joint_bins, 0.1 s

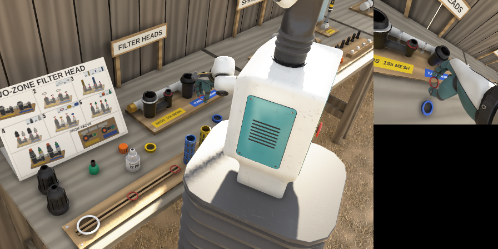R joints -25 51 106 11 -57 68, 343 -504 92, 0 0 -100, 76 -65 0, 31, tips 15 24 124, 24 70 125, 6 71 125, -10 40 63, -22 39 57. Torso joints 460. Base. Camera -94 654 987, 30 -70 -65, -89 -44 6

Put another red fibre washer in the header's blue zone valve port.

127 141 126 138 131 132 76 128 128 128 128 128 128 128 128 128 128 128 128 128 128 128 128 128 128 128
